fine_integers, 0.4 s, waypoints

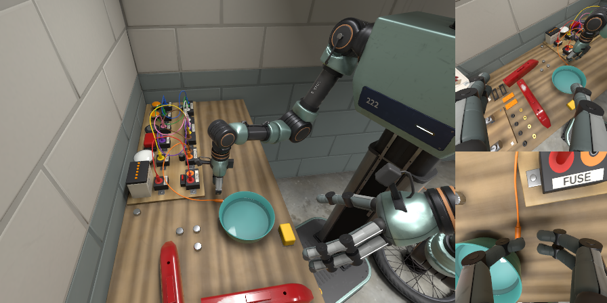R 505 -262 47, 9 4 -100, -44 -89 -7, 16, tips 0 -17 129, 12 16 131, -12 16 131. L 499 116 362, 56 -56 -61, -79 -57 -22, 126, tips 0 75 145, 12 -74 147, -12 -74 147. Base. Camera 741 214 710, -37 -64 -67, -88 48 2
50535,-26190,4748,-30010,7101,-1196,1629,0,-1732,12924,1152,1626,13067,-1151,1589,13054,49937,11641,36224,22806,-13282,12565,12610,0,7514,14545,1151,-7407,14654,-1152,-7407,14654,0,0,0

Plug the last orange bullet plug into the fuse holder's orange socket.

52467,-24065,3132,-30485,9396,979,1615,0,-1727,12926,1151,1602,13054,-1152,1618,13064,49858,11625,36241,22791,-13298,12573,12610,0,7516,14543,1152,-7410,14652,-1151,-7410,14652,4,16,4
